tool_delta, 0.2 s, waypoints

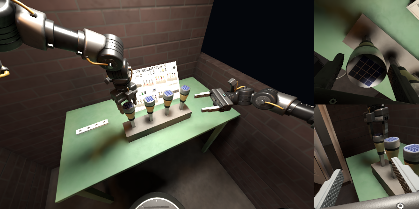R 202 370 379, -99 9 -12, -12 -3 99, 80. L -145 416 396, 0 100 0, 64 0 77, 73. Base. Camera 661, 0 71 70, 100 0 0

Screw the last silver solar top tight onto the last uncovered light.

R500500500 L511498480500500500527 B500500499
